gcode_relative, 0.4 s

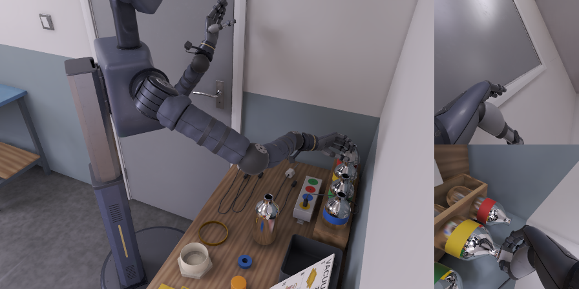R 740 -360 239, 54 -79 -27, 83 56 2, 26, tips 13 28 124, 21 69 125, 5 71 125, -12 63 121, -27 66 109. L 450 109 694, 69 -35 64, -2 -88 -47, 96, tips 15 12 123, 21 -106 124, 4 -106 125, -13 -107 122, -28 -104 102. Base. Camera -112 -1081 987, 33 75 -57, 92 -40 0

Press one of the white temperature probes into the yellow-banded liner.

T1 G91 G1 X-2.1 Y-1.9 Z-14.2 A-0.1 B0.0 C-0.1 S11.1
T1 M100 (index) 0.3 0.3 1.1
T1 M100 (middle) -0.3 -1.3 0.1
M100 (base) 0.1 0.0 0.0
